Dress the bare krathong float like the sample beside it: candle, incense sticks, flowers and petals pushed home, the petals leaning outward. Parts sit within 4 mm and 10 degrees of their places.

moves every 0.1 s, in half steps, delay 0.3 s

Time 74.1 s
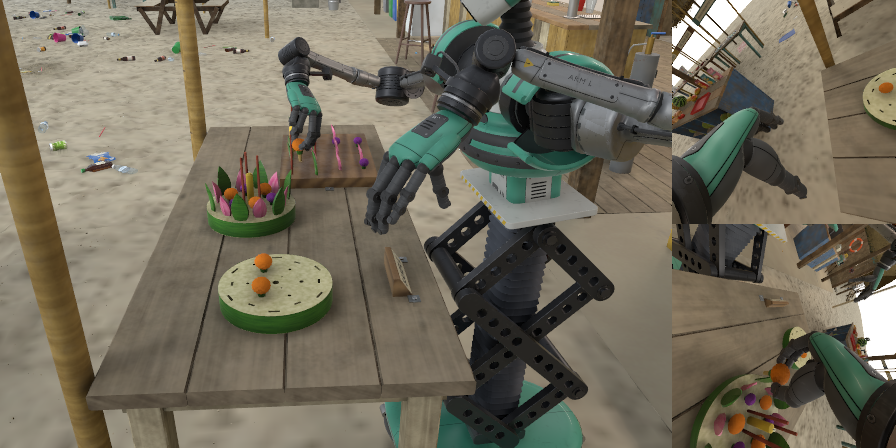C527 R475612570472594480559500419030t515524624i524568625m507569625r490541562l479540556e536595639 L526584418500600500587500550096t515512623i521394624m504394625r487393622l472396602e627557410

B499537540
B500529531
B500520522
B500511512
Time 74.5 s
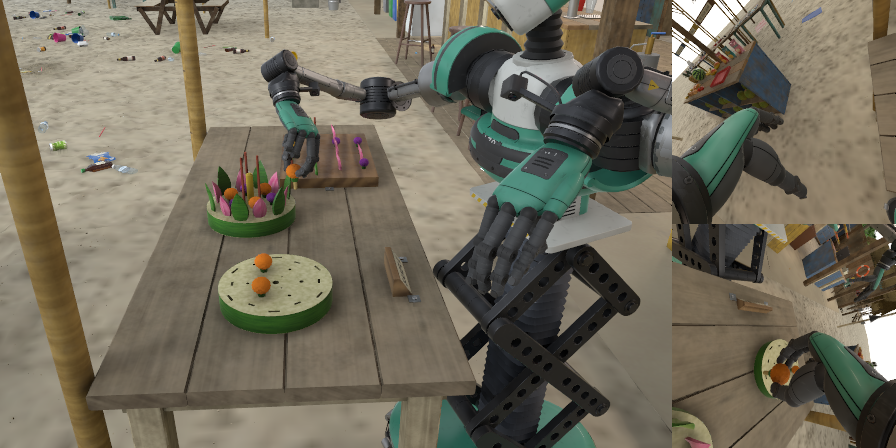C527 R476612529476594476571501430030t516524624i524568625m507569625r490541561l479540556e524595607 L550584387500600500578500563096t515512623i521394624m504394625r487393622l472396602e652557396

hold
hold
hold
hold
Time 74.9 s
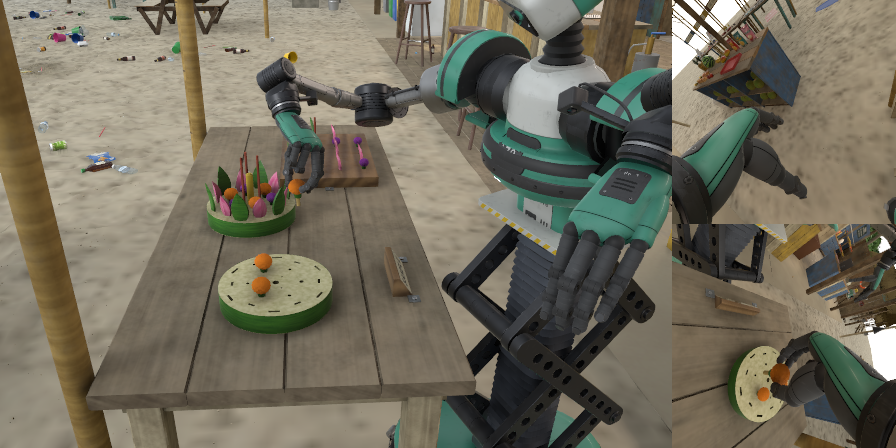C527 R478612511477594475576501435030t516524624i524568625m507569625r490541561l479540556e521595593 L563584374500600500573500568096t515512623i521394624m504394625r487393622l472396602e663557391

hold
R503494474500506500500
R504492450500514500500
R507494428500520500500
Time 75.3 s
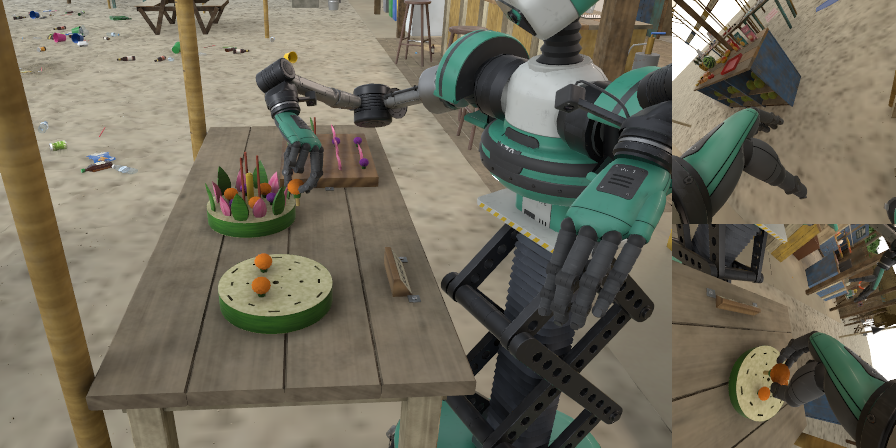C527 R478612512477594474576500435030t516524624i524568625m507569625r490541561l479540556e521595593 L562583376500600500573500568096t515512623i521394624m504394625r487393622l472396602e663557392

R511504416500524500500
R515526414498526502500
R517548423498524502500
R512568442498516500500
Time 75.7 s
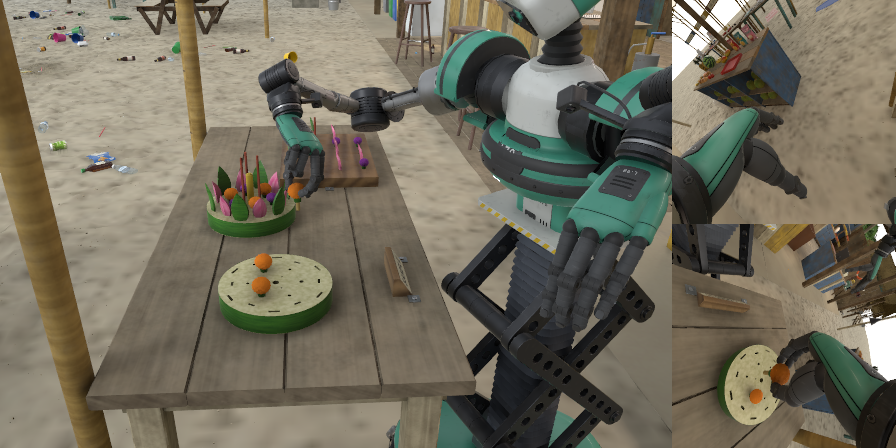C527 R478611503476594477570500428030t516524624i524568625m507569625r490541561l479540556e518597588 L562583375500600500573500568096t515512623i521394624m504394625r487393622l472396602e663557391

R505578462498510500500
R501576480500506500500
R500566492
R500550498
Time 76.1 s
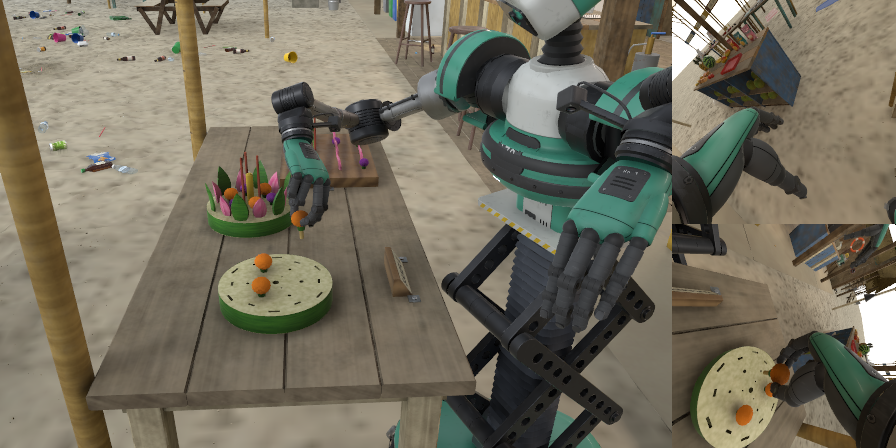C527 R481620487472594481558501418030t516524624i524568625m507569625r490541561l479540556e516603581 L562584375500600500573500568096t515512623i521394624m504394625r487393622l472396602e663557391

R500536500
R502520500
hold
hold
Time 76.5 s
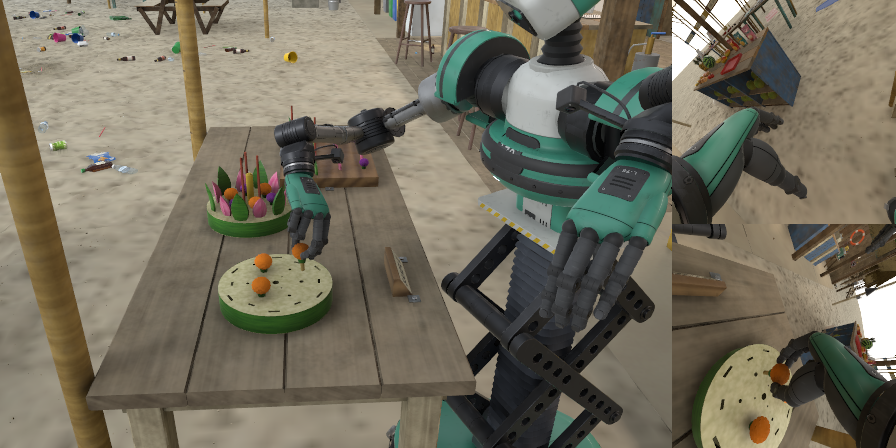C527 R481635484472594482555501417030t516524624i524568625m507569625r490541561l479540556e519607581 L562583375500600500573500568096t515512623i521394624m504394625r487393622l472396602e663557391

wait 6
R498498502
hold
hold
hold
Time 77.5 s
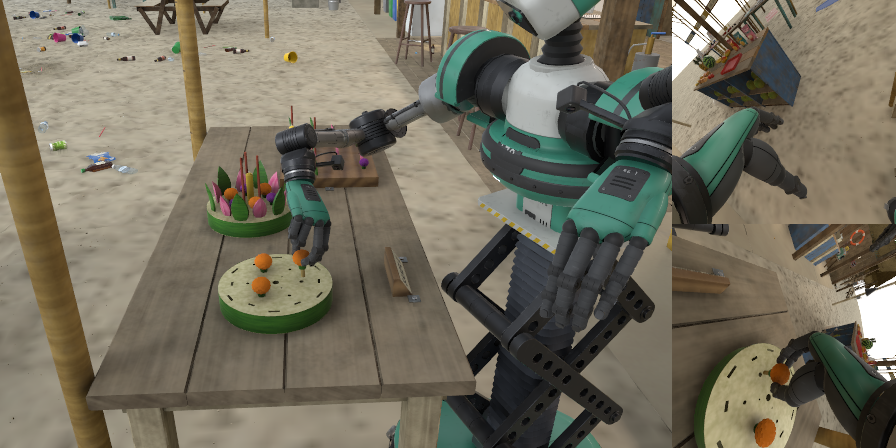C527 R481637484471594482556501417030t516524624i524568625m507569625r490541561l479540556e520608581 L562583375500600500573500568096t515512623i521394624m504394625r487393622l472396602e663557391

R500498498506500506500
R500498498512500510500
R500498498510500508500
hold
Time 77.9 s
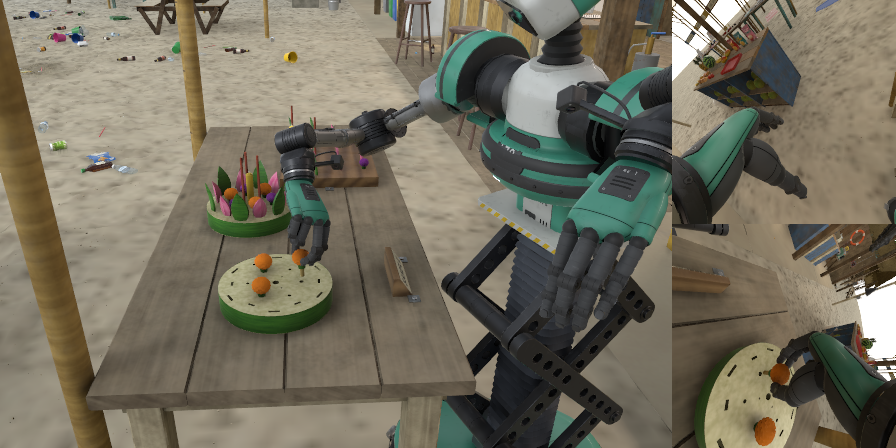C527 R481637484471594482555501417030t516524624i524568625m507569625r490541561l479540556e520608581 L562583375500600500573500568096t515512623i521394624m504394625r487393622l472396602e663557391

hold
hold
hold
hold
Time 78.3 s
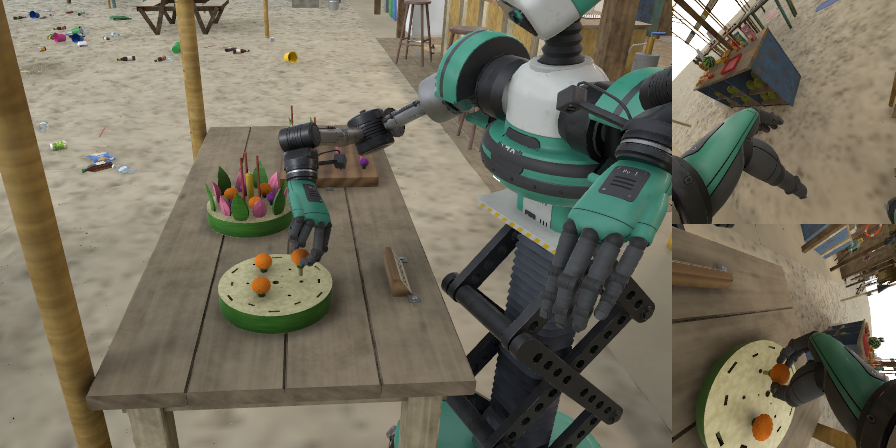C527 R481637484467593487555509417030t516524624i524568625m507569625r490541561l479540556e519607580 L562583375500600500573500568096t515512623i521394624m504394625r487393622l472396602e663557391

hold
R504504502
R508510506502500500500
R506510504
R500508498
R498506494
R496506494
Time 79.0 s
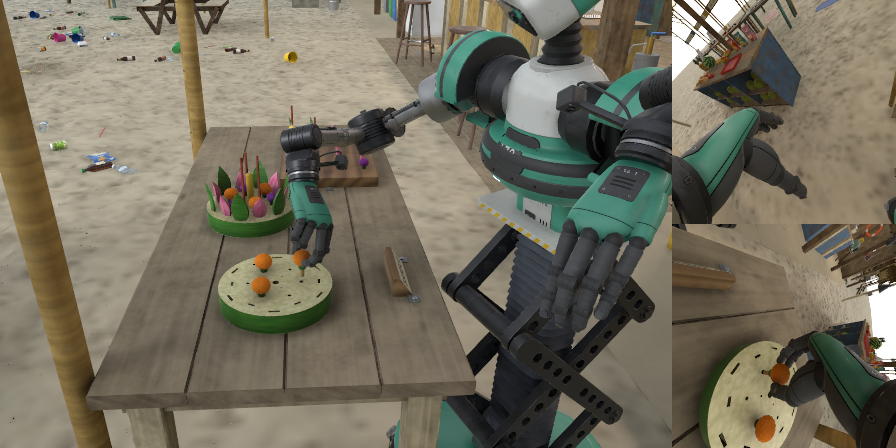C527 R482638485466593488555509417030t516524624i524568625m507569625r490541561l479540556e519607580 L562583375500600500573500568096t515512623i521394624m504394625r487393622l472396602e663557391

R496506496t499503499m500499500
R498506496
R500510498
R500512500
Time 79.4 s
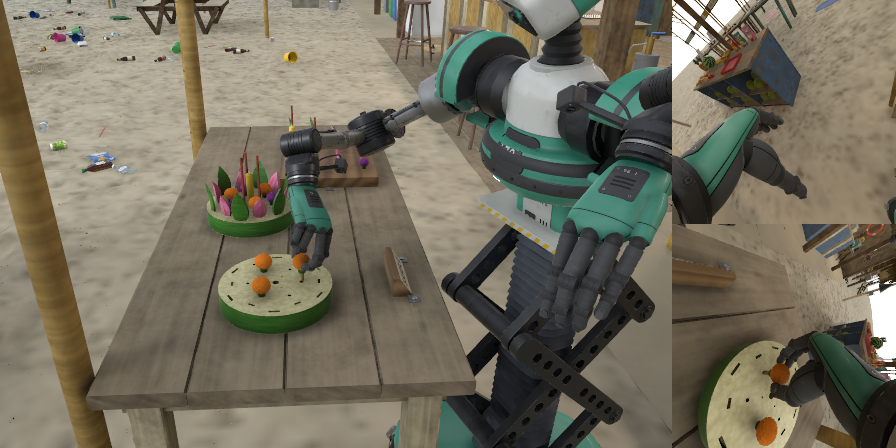C527 R481640484467594488555509417030t516524624i524568625m507569625r490541561l479540556e519608580 L562584375500600500573500568096t515512623i521394624m504394625r487393622l472396602e663557391

R500514502
R502514504
R502514502
R500512500
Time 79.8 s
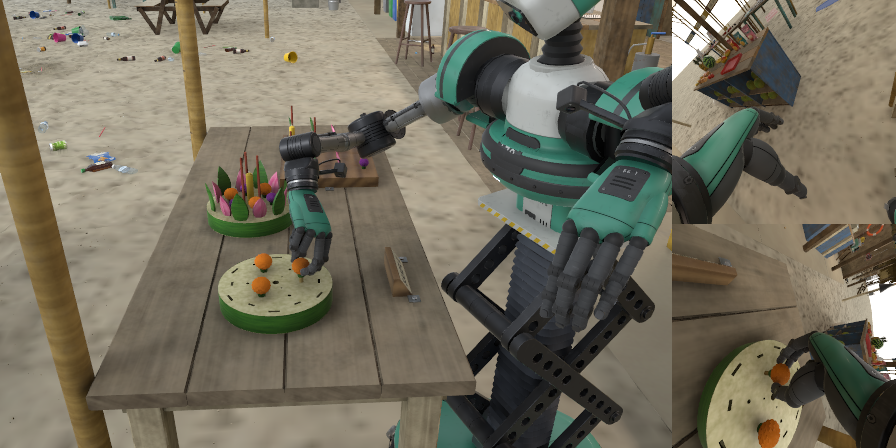C527 R481642483467593488555509417030t515524624i524568625m507569625r490541561l479540556e520609579 L562583375500600500573500568096t515512623i521394624m504394625r487393622l472396602e663557391

R500508500
Rt501503500
hold
hold
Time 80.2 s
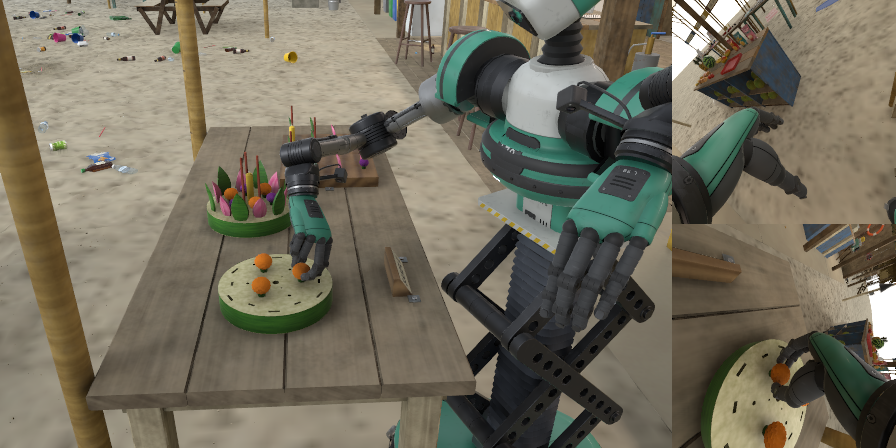C527 R481645484466593488555509417030t515524624i524568625m507569625r490541561l479540556e520609579 L562583375500600500573500568096t515512623i521394624m504394625r487393622l472396602e663557391

hold
R500498500t501502500i500499500m500499500
R500496500t499500500i500499500m500500501
Rt500499500i500501500m500501500
Rt500498500i500502500m500502500
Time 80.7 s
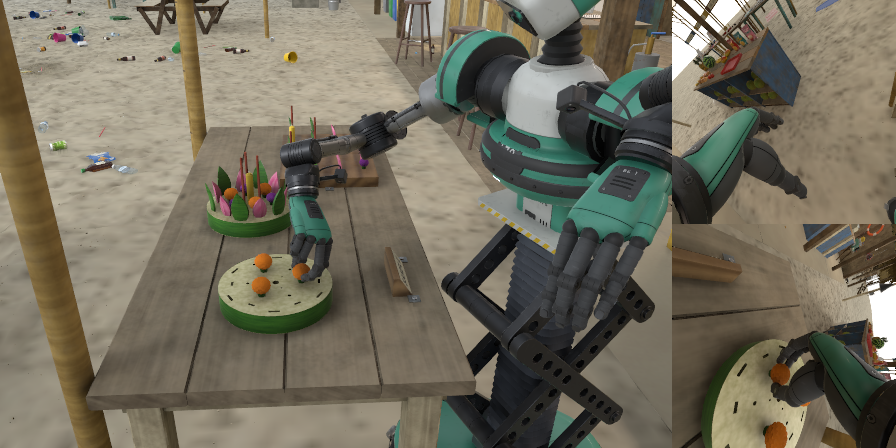C527 R481645484466593488555509417030t515524624i524568625m507569625r490541561l479540556e520609580 L562583375500600500573500568096t515512623i521394624m504394625r487393622l472396602e663557391

Rt500497500i500503500m500503500
Rt500496500i500504500m500504500r500500501
Rt500496500i500505500m500505500r500500502l500500502
Rt500497500l500499503
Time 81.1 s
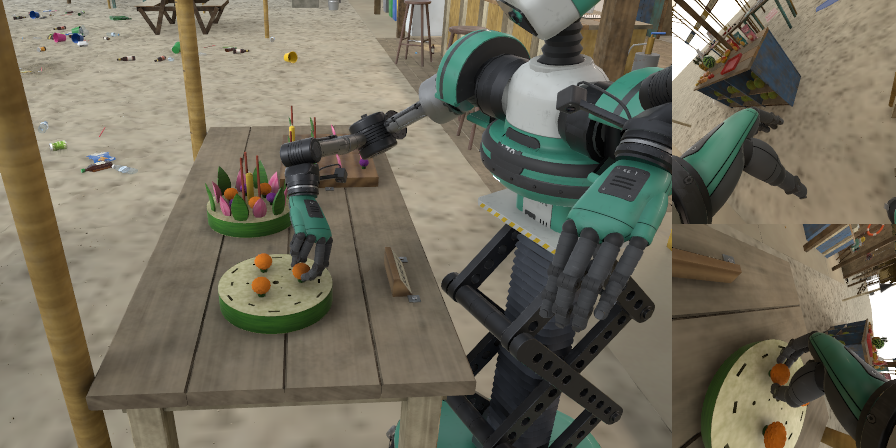C527 R481645484467593488555509417032t515523625i524570625m507570625r490541561l479540556e520609580 L562583375500600500573500568096t515512623i521394624m504394625r487393622l472396602e663557391

Ri500503500r500500502
R500496500r500500502
R500480502r500500502l501500501
R502458504
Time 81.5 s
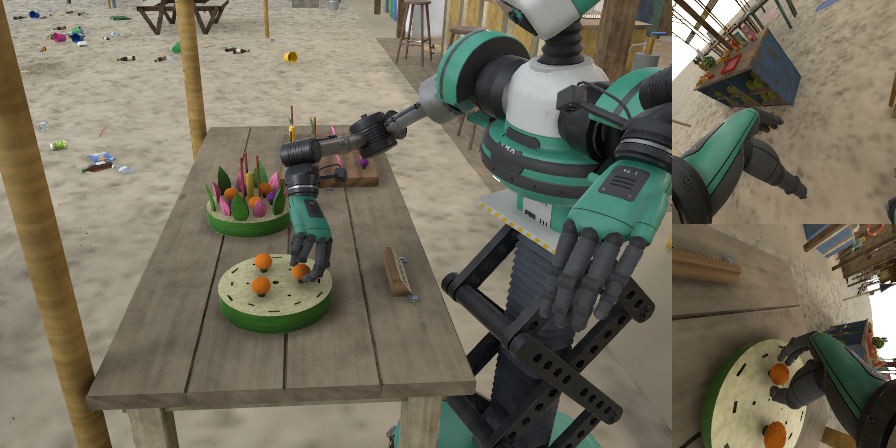C527 R481645484467593488555509417042t515518625i524575625m507576626r490541563l478540558e520609580 L562583375500600500573500568096t515512623i521394624m504394625r487393622l472396602e663557391

R508438512500494500500
R517428523498486498500
R531438541498478498500
R540458555498472496500
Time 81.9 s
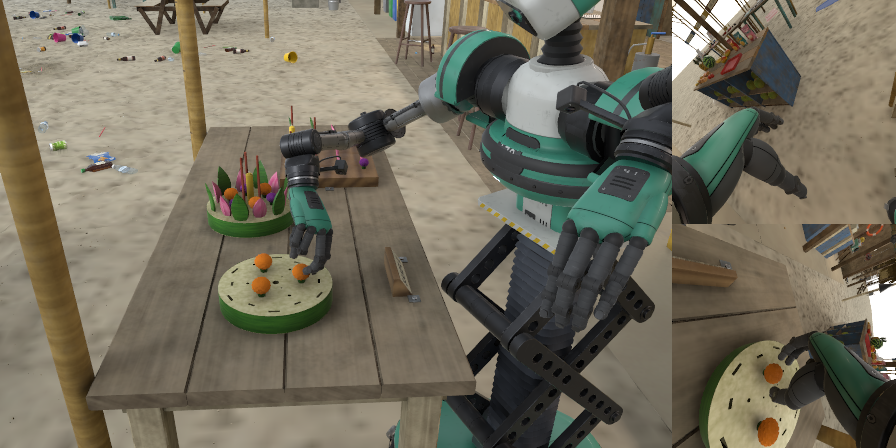C527 R481639484467593488556509417044t515518625i524576625m507576626r490541565l479539559e520608580 L562583375500600500573500568096t515512623i521394624m504394625r487393622l472396602e663557391

R540478557496470496500
R534492549496472496500
R521500529
R508502508500494498500
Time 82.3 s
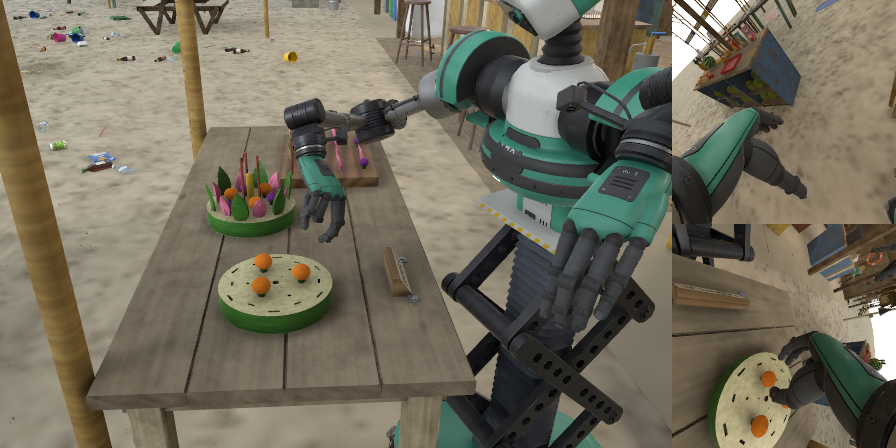C527 R488627493471594481569507428044t515518625i524576625m507576626r490541565l479539559e520603586 L562584375500600500573500568096t515512623i521394624m504394625r487393622l472396602e663557391

hold
hold
hold
hold
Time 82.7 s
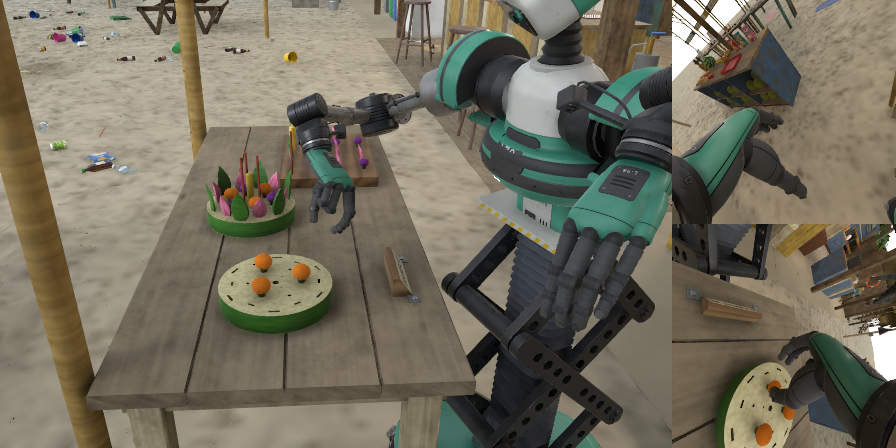C527 R492627498474594476576505435044t515518625i524576625m507576626r490541565l479539559e523600592 L562583375500600500573500568096t515512623i521394624m504394625r487393622l472396602e663557391

R500500502
hold
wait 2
B500497498
B500491491
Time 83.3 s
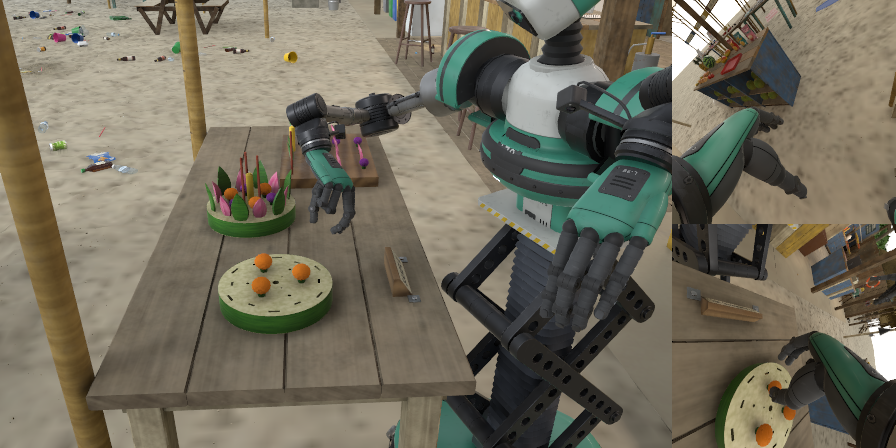C527 R492627498474594476576504435044t515518625i524576625m507576626r490541565l479539559e523600592 L562583375500600500573500568096t515512623i521394624m504394625r487393622l472396602e663557391

B499483481
R498502506500500500500 B498473470
B498464461
R498500508 B498457454
B497452447
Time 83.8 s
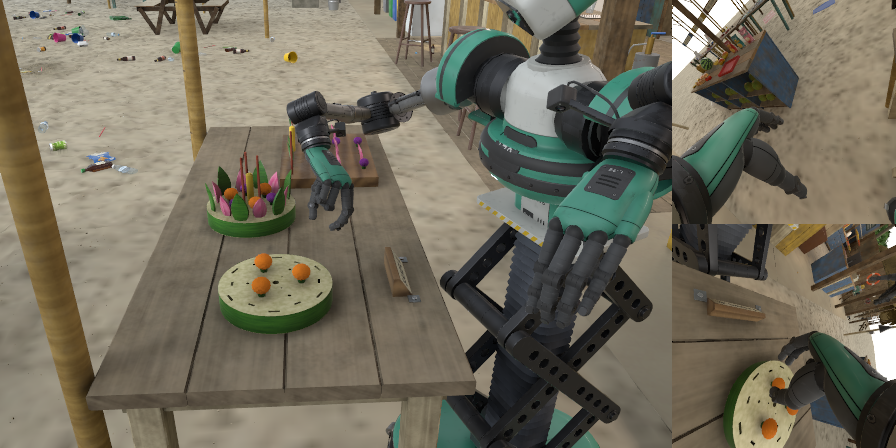C527 R491627503474594478574505433044t515518625i524576625m507576626r490541565l479539559e524600597 L558584379500600500575500566096t515512623i521394624m504394625r487393622l472396602e659557393

B495447441
B495443437
B495441435
B495441435
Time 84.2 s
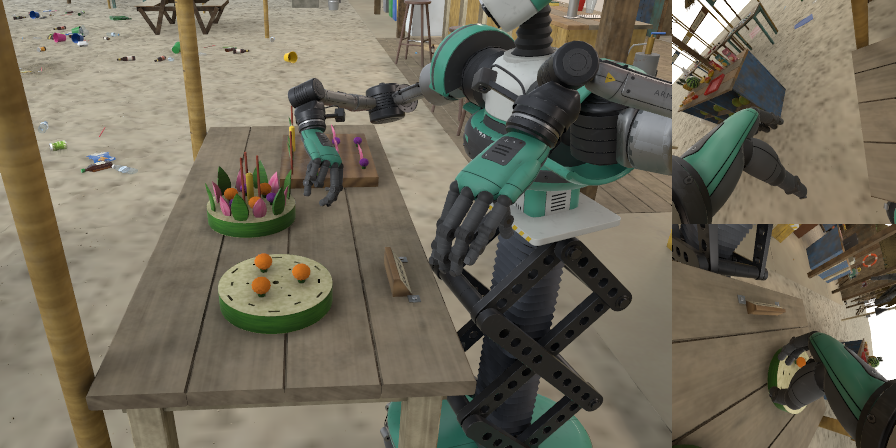C527 R486627536471594481565505424044t515518625i524576625m507576626r490541565l479539559e532600624 L536584403500600500583500556096t515512623i521394624m504394625r487393622l472396602e638557403

B495442436
B495445439
B496450444
B497455450
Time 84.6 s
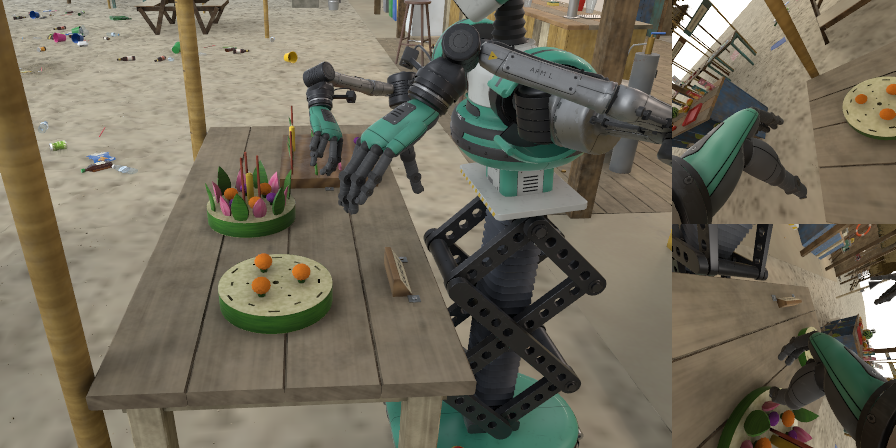C527 R488627581468594487549505413044t515518625i524576625m507576626r490541565l479539559e550600659 L512583442500600500592500539096t515512623i521394624m504394625r487393622l472396602e612557422

B498462458
B498469466
B499478476
B499487486
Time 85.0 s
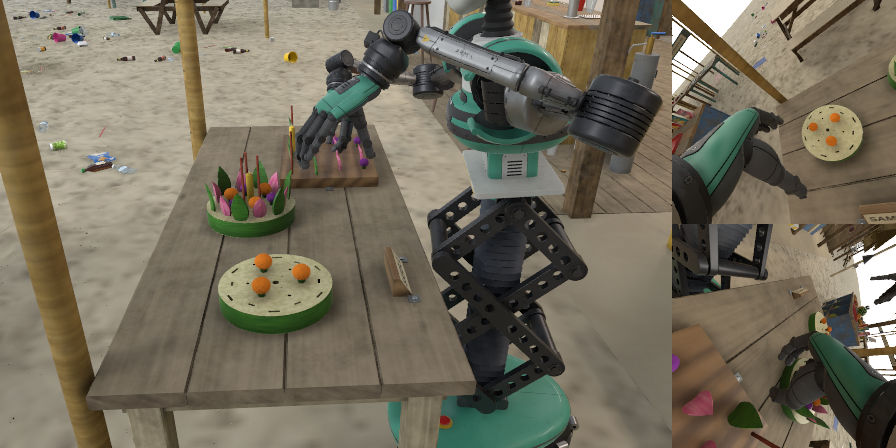C527 R497627621466594492534505406044t515518625i524576625m507576626r490541565l479539559e570600686 L497583479500600499597500523096t515512623i521394624m504394625r487393622l472396602e592557443

hold
hold
hold
hold
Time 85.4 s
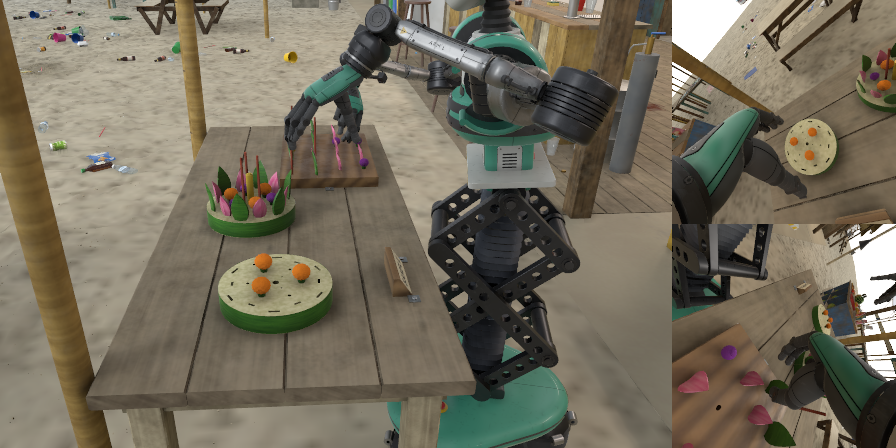C527 R503627639465594495527504404044t515518625i524576625m507576626r490541565l479539559e582600698 L492583498500600499599500516096t515512623i521394624m504394625r487393622l472396602e584557454

hold
hold
hold
hold
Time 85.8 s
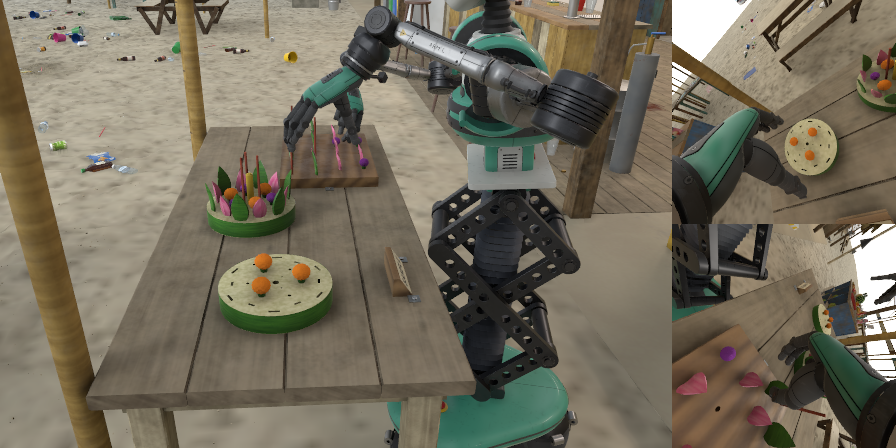C527 R503627637466594495526505404044t515518625i524576625m507576626r490541565l479539559e582600698 L492584496500600500599500516096t515512623i521394624m504394625r487393622l472396602e584557453

R512502498498486500500t500502500i500498500m500498500
R530508501496474498500t500504499i499498500m500498499
R550518512496468498500t501509499i499496500m500496499r500500498l500500498
R561530520496468498500t501500500i500499500m500499500r500499501l500499500
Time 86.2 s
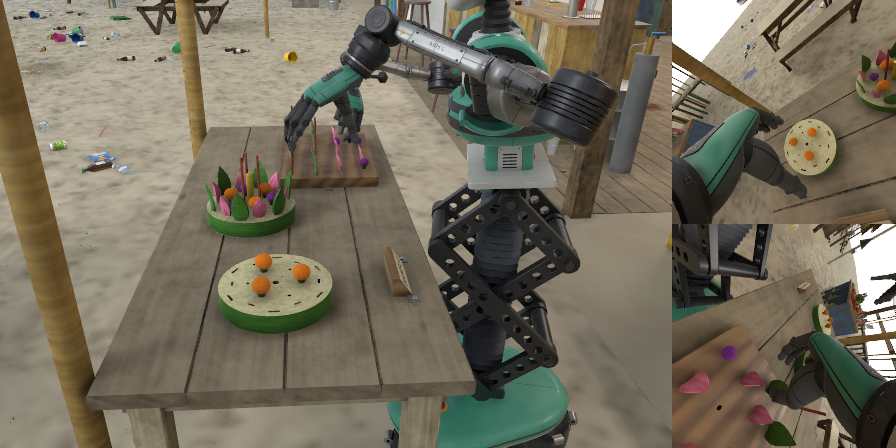C527 R503627638466594495526505404044t515518625i524576625m507576626r490541565l479539559e582600698 L492583497500600500599500516096t515512623i521394624m504394625r487393622l472396602e584557454

R553544520496474498500t500497500l500500501
R536552513498482498500m500501500l500500501
R518548509500490498500
R506538502500496498500
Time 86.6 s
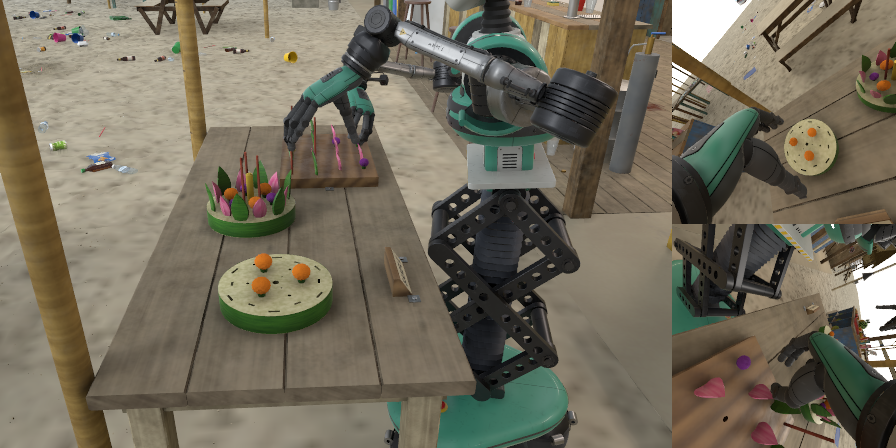C527 R513631639468594486546502411035t515524624i523573625m507573625r490540565l479539558e587599700 L492584497500600500599500516096t515512623i521394624m504394625r487393622l472396602e584557454

R500522500
hold
hold
hold
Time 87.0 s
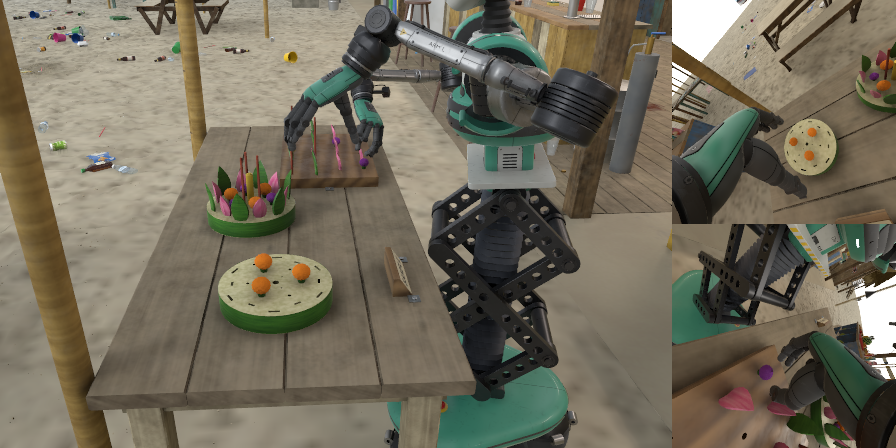C527 R518641641471594482554501416040t515519624i524574625m507574625r490540566l479539560e591599700 L492583497500600500599500516096t515512623i521394624m504394625r487393622l472396602e584557454

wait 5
R500498498
hold
hold
hold
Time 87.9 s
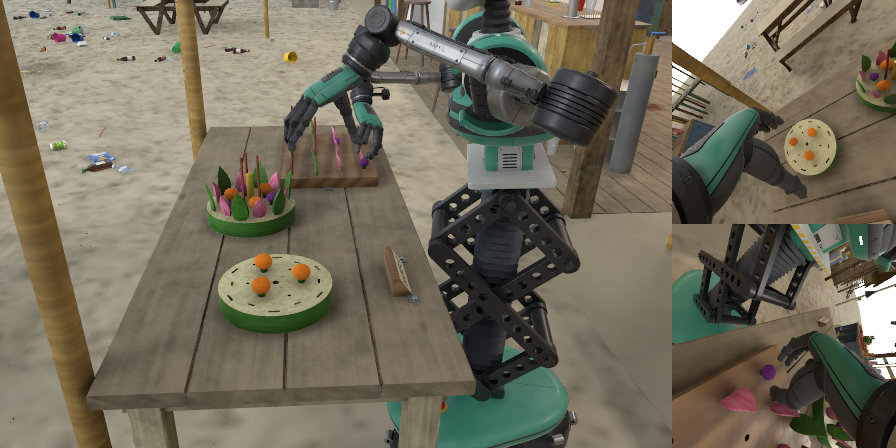C527 R518642641471594482554501416040t515519624i524574625m507574625r490540566l479539560e591600700 L492583497500600500599500516096t515512623i521394624m504394625r487393622l472396602e584557454

R502506500
R504512500
R504520500
R502524500t500502500i500497500m500498500
R500522500t500505500i500496500m500496500
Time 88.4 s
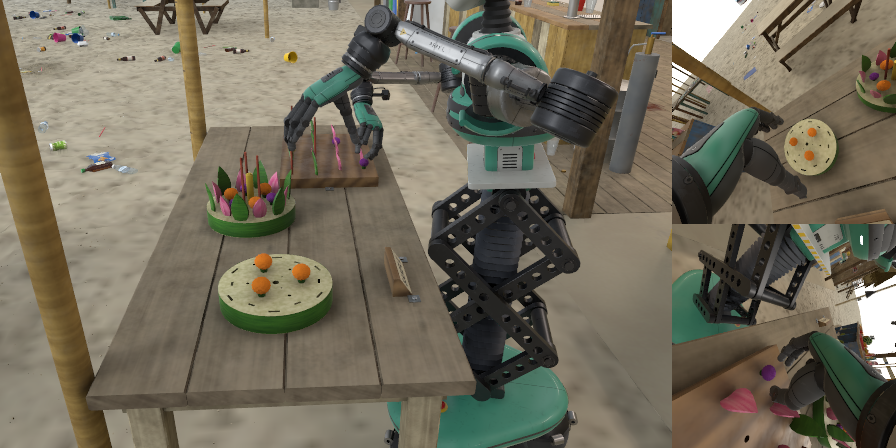C527 R518642641471594482554501416040t515519624i524574625m507574625r490540566l479539560e591600700 L492583497500600500599500516096t515512623i521394624m504394625r487393622l472396602e584557454

R500518500t500501500i500499500m499500500
R500510500t500502500i500499500m500499500r500501498l500500499
Rt500499500m500501500r500501500l501500500
Rt500502500i500498500m500498500r500500499l500500499
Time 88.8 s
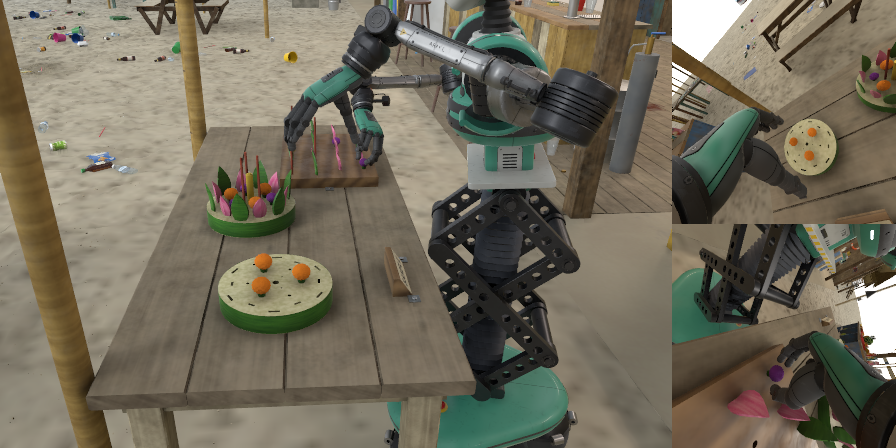C527 R518647641471594482554501416034t515522624i524571625m507571625r490540566l479539560e592601699 L492583497500600500599500516096t515512623i521394624m504394625r487393622l472396602e584557454

Rt500501500i500498500r500500501l500500501
R500500500t500504500i500495500m500496500
Ri500495500m500496500
Rt500503500i500495500m500496500
Rt500503500i500495500m500496500
Rt500503500i500495500m500496500
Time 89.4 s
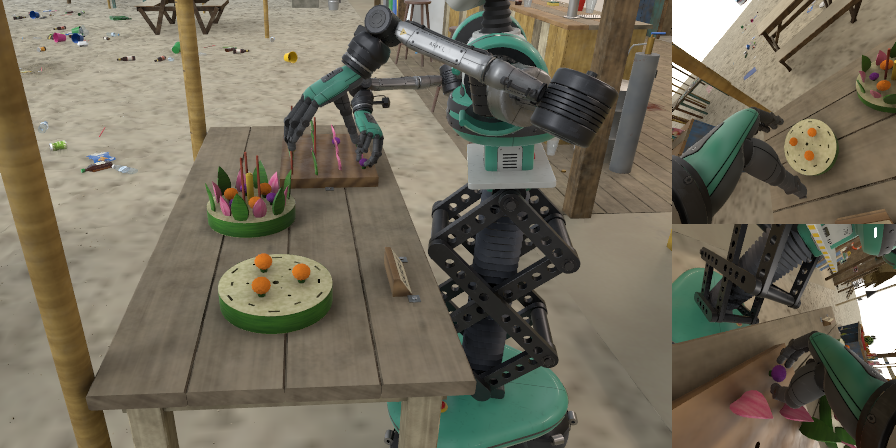C527 R518648641471594482554501416031t515523624i524568625m506570625r490540566l479539560e592601699 L492583497500600500599500516096t515512623i521394624m504394625r487393622l472396602e584557454

Rt500499500i499500500m500496500
Rm500496500
Rm500496500
Rt500504500i500496500m500501500r500500499l500500499
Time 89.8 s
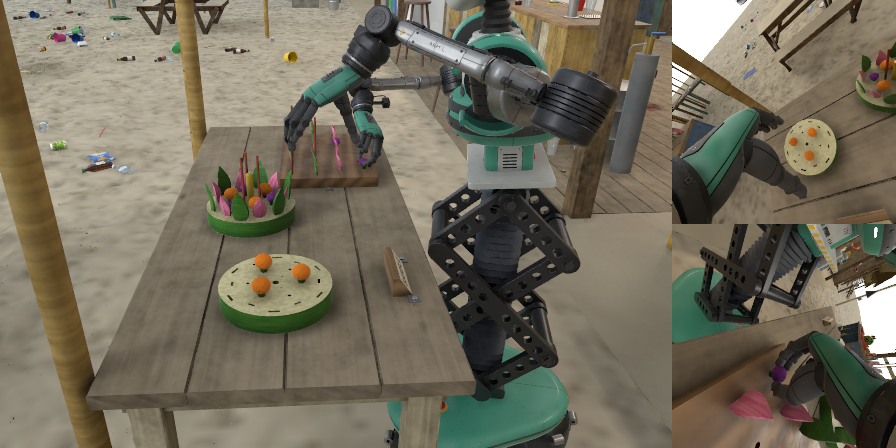C527 R518648641471594482554501416023t515526624i524564626m506565625r490540566l478539560e592601699 L492583497500600500599500516096t515512623i521394624m504394625r487393622l472396602e584557454

Rm500501500r500500498l500500498
Ri500497499m500500499r500500497
Rl501500498
hold
